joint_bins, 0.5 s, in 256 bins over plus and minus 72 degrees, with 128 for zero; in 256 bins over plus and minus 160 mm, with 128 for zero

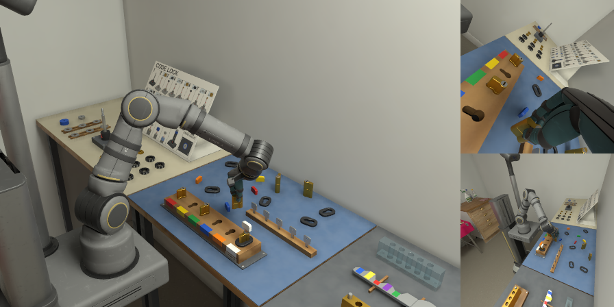R joints -15 26 -50 104 57 81 -131, 435 -70 97, 4 1 -100, 27 96 2, 7, tips 13 28 105, 17 46 105, 3 49 105. Torso joints 513. Base. Camera -308 -900 823, 58 67 -47, 76 -65 1

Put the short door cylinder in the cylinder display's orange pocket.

141 127 127 132 112 139 99 0 128 128 128 128 128 128 128 128 128 128 128 128 128
